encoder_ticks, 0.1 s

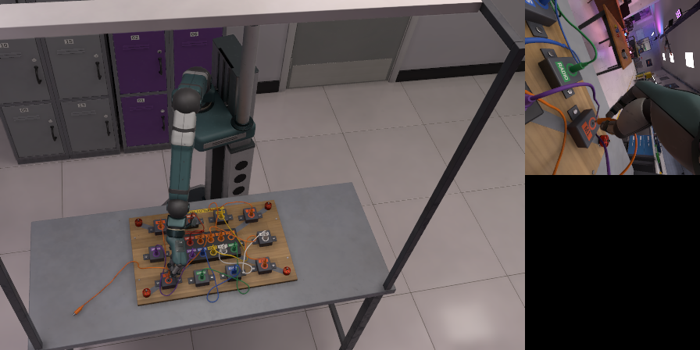R joints -61 54 92 -16 -35, 394 596 84, 44 10 -89, 3 99 12, 2, tips 16 34 124, 16 57 125, 7 45 65. Torso joints 744. Base. Camera 693 1546 1846, -35 -54 -77, -89 44 10
1351,2664,3091,1866,1654,2,16,34,124,16,57,125,7,45,65,744,0,0,2048

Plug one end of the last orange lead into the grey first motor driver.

1353,2675,3087,1853,1641,0,17,40,123,17,51,123,7,45,64,744,0,0,2048
